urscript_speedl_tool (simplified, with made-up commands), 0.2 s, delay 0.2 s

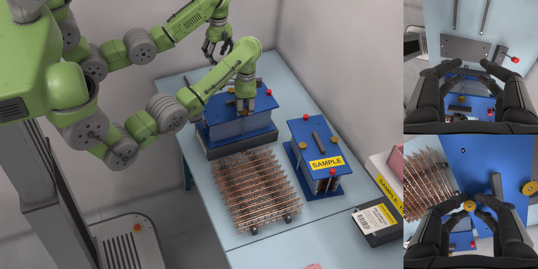R 111 1076 1034, 0 100 0, -5 0 100, 12, tips 19 -14 146, 18 14 146, -18 14 147, -18 -14 147. L 33 1042 1273, 0 100 -1, 88 0 48, 32, tips 19 24 147, 18 -24 146, -18 -24 146, -18 23 147. Base. Camera 1278, -2 76 65, 100 3 0

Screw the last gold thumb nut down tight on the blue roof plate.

right: speedl(in_tool([0.002, -0.001, -0.003, 0.00, 0.00, -2.07]), a=5)
right: rq_move(231)
right: set_thumb([0.000, 0.000, 0.000])
right: set_index([0.000, 0.000, 0.000])
right: set_middle([0.000, 0.000, 0.000])
right: set_ring([0.000, 0.000, 0.000])
left: speedl(in_tool([0.000, 0.000, 0.000, 0.00, 0.00, 0.00]), a=5)
left: rq_move(190)
left: set_thumb([0.000, 0.000, 0.000])
left: set_index([0.000, 0.000, 0.000])
left: set_middle([0.000, 0.000, 0.000])
left: set_ring([0.000, 0.000, 0.000])
set_base([0.000, 0.000, 0.00])
